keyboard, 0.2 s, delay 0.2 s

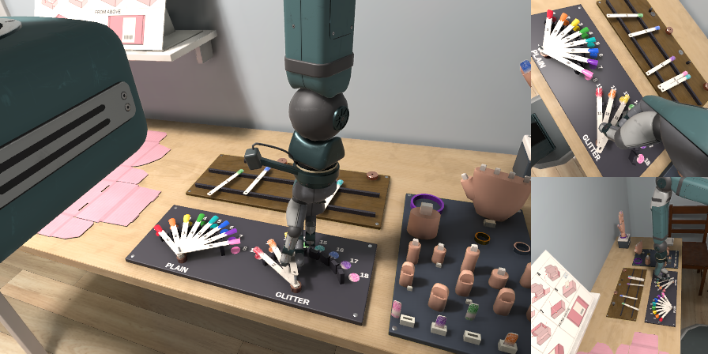R 20 431 395, -11 76 -64, 6 64 76, 0, tips 43 45 120, 20 46 120, 5 40 63. Base. Camera 1273, -5 56 83, 100 9 0

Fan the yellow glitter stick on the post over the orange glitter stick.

> d1 f1
